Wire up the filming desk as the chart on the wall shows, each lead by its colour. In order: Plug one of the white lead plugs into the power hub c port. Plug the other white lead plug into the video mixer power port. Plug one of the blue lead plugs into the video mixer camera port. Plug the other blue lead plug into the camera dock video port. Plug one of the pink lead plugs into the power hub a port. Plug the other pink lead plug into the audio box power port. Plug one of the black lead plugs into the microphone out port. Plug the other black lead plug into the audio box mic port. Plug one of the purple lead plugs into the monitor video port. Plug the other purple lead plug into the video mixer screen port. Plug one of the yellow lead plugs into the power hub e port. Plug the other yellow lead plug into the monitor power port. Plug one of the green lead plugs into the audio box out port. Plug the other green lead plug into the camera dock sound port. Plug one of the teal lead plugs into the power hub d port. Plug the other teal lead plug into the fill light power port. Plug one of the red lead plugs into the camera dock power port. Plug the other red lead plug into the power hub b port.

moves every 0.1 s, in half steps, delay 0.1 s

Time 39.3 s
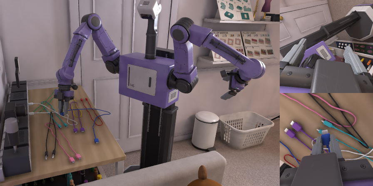C521 R397651549495598480404501529020e430531602 L607595524482567572479569430094e547527519

R385500610501550502500
R385498610501548502500
R385498610503548501500
R385498610503548501500
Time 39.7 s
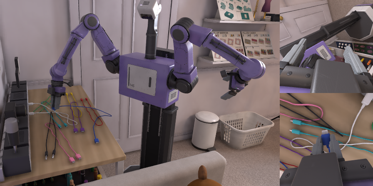C521 R381651565490598482415501553020e426532609 L607595524482567572479569430094e547527519

R386500611503550501500
R386500611501550502500
R386500611501550502500
R388498610501548502500
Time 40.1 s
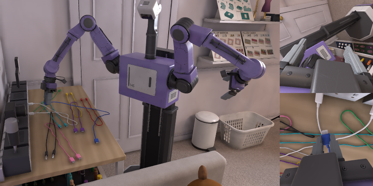C521 R364651581486598486431501572020e422535614 L607595524482567572479569430094e547527519

R389500608501546502500
R391504604501540502500
R401516588501532502500
R414532566501522502500
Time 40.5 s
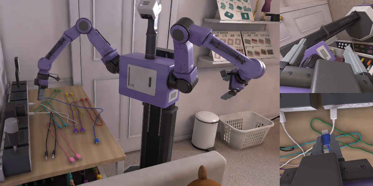C521 R347651597483598489450501587020e416539617 L607595524482567572479569430094e547527519

R433546541501514502500
R453550517
R470542502
hold
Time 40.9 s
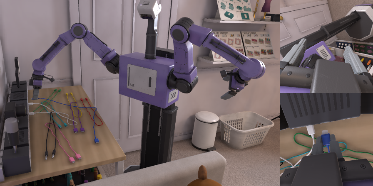C521 R336657606482598491459500591020e408547619 L607595524482567572479569430094e547527519

R495512498500500500500
hold
hold
hold
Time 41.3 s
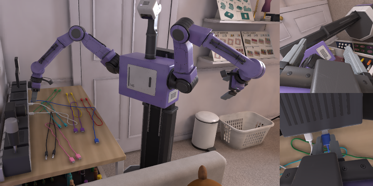C521 R334660605481598492459500591020e406550619 L607595524482567572479569430094e547527519

R496500496
R491500491
R487500488
R484500490
R482500491
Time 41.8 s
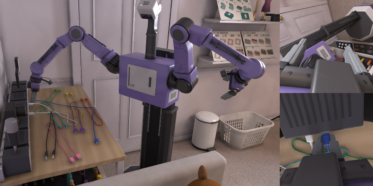C521 R333660604481598492459500591020e406551618 L607595524482567572479569430094e547527519

R482500491
R486500494
R488500495499500503500
hold
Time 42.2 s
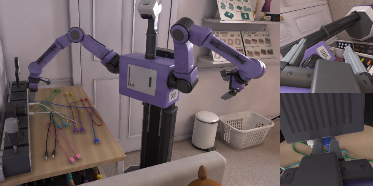C521 R331660604482598492459500591020e404552617 L607595524482567572479568430094e547527519

hold
hold
R483502493
R474506488
hold
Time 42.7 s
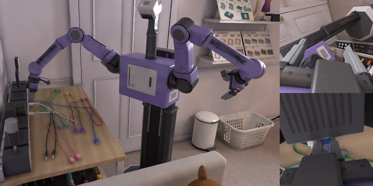C521 R331660603482598492459500591020e404553617 L607595524482567572479568430094e547527519

hold
R491502496
R500500500
R503500501
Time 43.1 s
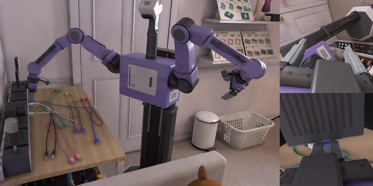C521 R330660603482598492459500591020e403554617 L608595524482567572479568430094e547527519

hold
hold
hold
hold
R502500499500500500513
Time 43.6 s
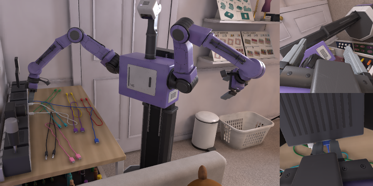C521 R330660603481598492459500591020e404552617 L607595524482567572479569430094e547527519

hold
hold
hold
R500496500
R503482501
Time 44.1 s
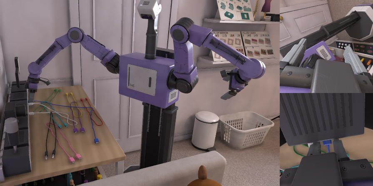C521 R330660603481598492459500591033e404552617 L607595524482567572479569430094e547527519

R509464500
R528446493500496500500
R550438479500494500500
R576446455498484501500
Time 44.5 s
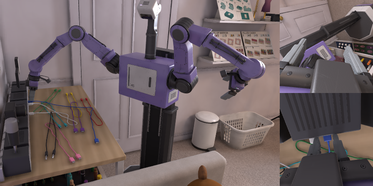C521 R332655603481598491459500591033e406550617 L607595524482567572479569430094e547527519

R599464434499476503500
R614482415497464504500
R621492407497458504500
R624498404496452504500
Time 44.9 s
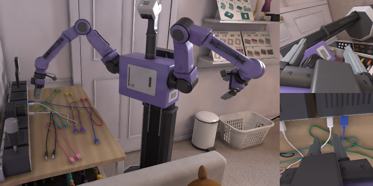C521 R346650593480597488448500585033e415540616 L607595524482567572479569430094e547527519

R624500404496450504500
R627500405496448504500
R627500405495448503500
R626500403495448503500
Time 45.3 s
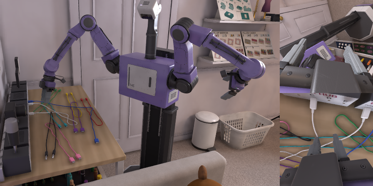C521 R364649579481597481428499569033e423534615 L607595524482567572479569430094e547527519

R626500403493448504500
R626500403493448504500
R627500405492450502500
R628500404492450502500
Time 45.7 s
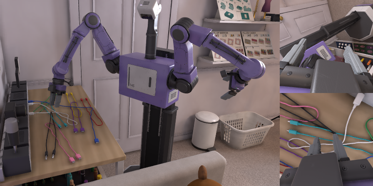C521 R383649564485596474412499548033e428531614 L607595524482567572479569430094e547527519

R628498404492450502500
R628498404492448502500
R628498404493448499500
R628500404493448499500
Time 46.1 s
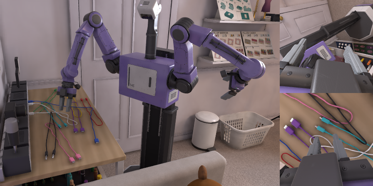C521 R402649550491594468403499524033e431529611 L607595524482567572479569430094e547527519

R628500404493448499500
R628500404493448499500
R628500404492450497500
R628502404492450497500
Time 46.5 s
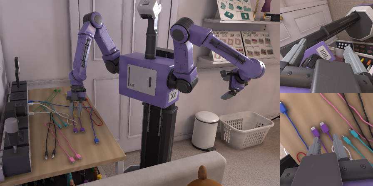C521 R421649536500593464400499497033e432529604 L607595524482568572479569430094e547527519

R626506407492454497500
R618510414492460497500
R604512423494470496500
R587514433496480496500
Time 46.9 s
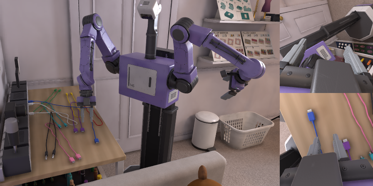C521 R439650523509592462403499474033e433531594 L607595524482568572479569430094e547527519

R568512448496488497500
R545510466
hold
R512502492
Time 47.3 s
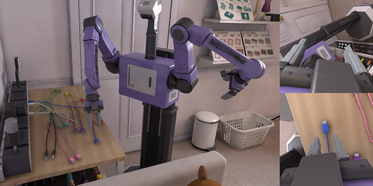C521 R449652515513592462405500468033e436534586 L607595524482567572479569430094e547527519

hold
hold
hold
R500522491
R502544481
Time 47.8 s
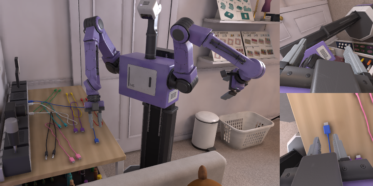C521 R450652515513591462405500467033e437534584 L607595524482567572479569430094e547527519

R504566473
R507574470
R508566471
R507554479
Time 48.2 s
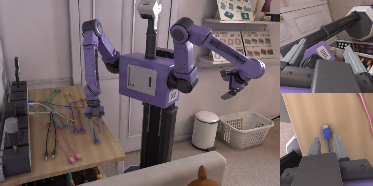C521 R451660512513591462405500468033e436539577 L607595524482567572479569430094e547527519

R504534487
hold
hold
hold
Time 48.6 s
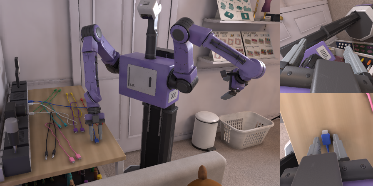C521 R451667509513591462405500467033e436544571 L607595524482567572479569430094e547527519

hold
R502500499500500500467
hold
hold
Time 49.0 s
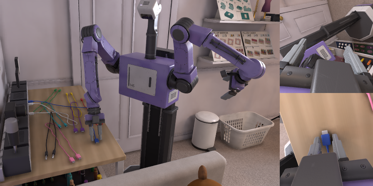C521 R451667509513591462405500467020e436544571 L607595524482567572479569430094e547527519

R500500500
R498498501
R496482502
R490462503
R481436503500506500500
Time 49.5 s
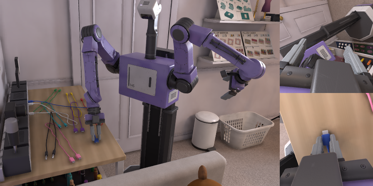C521 R451666509513591462405500467020e436544571 L607595524482567572479569430094e547527519

R470418504500512500500
R454418506500524500500
R437428507500536500500
R420450511500546500500
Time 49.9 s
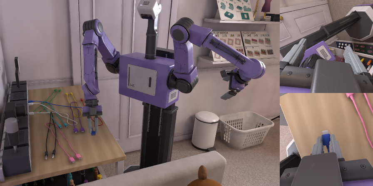C521 R447655509510591461403500474020e437537578 L607595524482567572479569430094e547527519

R412470513500552500500
R407486516500552500500
R406494514500554500500
R404496515500554500500
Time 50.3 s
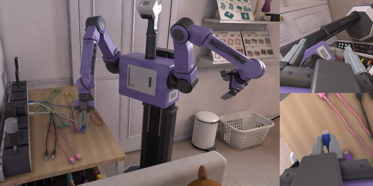C521 R434650511501591459400500499020e440533584 L607595524482567572479569430094e547527519

R404498515500554500500
R405498516500552500500
R405500516501552502500
R404498519501552502500
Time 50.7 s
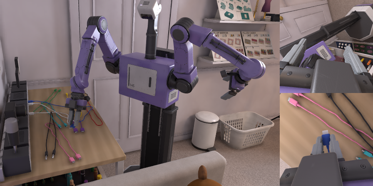C521 R420650513490591461404501527020e442533583 L607595524482567572479569430094e547527519

R404498519499554503500
R406498518498554501500
R406498518498554501500
R406500518500552500500
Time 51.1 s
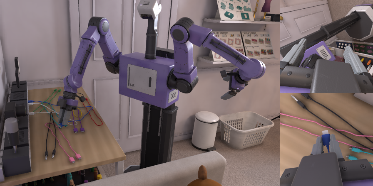C521 R406650516479591465414501552020e444533580 L607595524482567572479569430094e547527519

R406500518501552502500
R406500518501552502500
R408500517501554502500
R408504517500554500500
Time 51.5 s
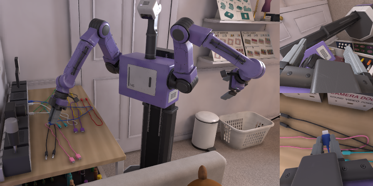C521 R392650519470591472431500573020e446536575 L607595524482567572479569430094e547527519

R407510516498552501500
R414528512498544501500
R425544507501534502500
R445552501501522502500
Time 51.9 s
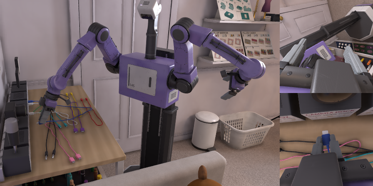C521 R378652521464591480453501588020e446541569 L607595524482567572479569430094e547527519

R462550497
R480536497
hold
R497508499
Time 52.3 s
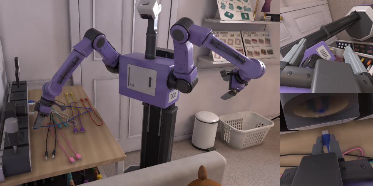C521 R372659521462591483459500591020e442548563 L607595524482567572479569430094e547527519

hold
hold
R494500496
R487500496498498501500
R483500493
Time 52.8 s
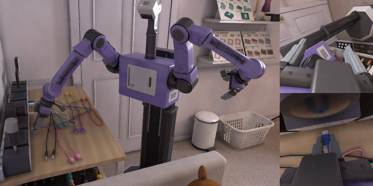C521 R372660520462591483459500591020e441549563 L607595524482567572479569430094e547527519

R481500494
R482500491
R482500491
R486500494
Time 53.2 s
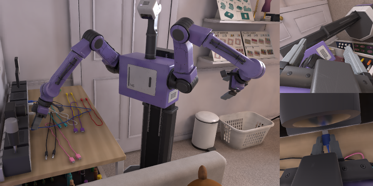C521 R369660519462591482458500591020e439550563 L607595524482567572479569430094e547527519

hold
R488500495
hold
hold
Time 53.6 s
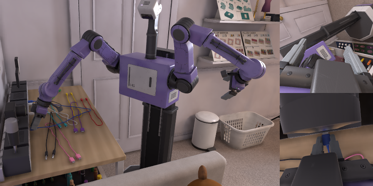C521 R369660519463591483458500591020e438551563 L607595524482567572479568430094e547527519

R486502494
R482504491
R477504489
R473506487
hold
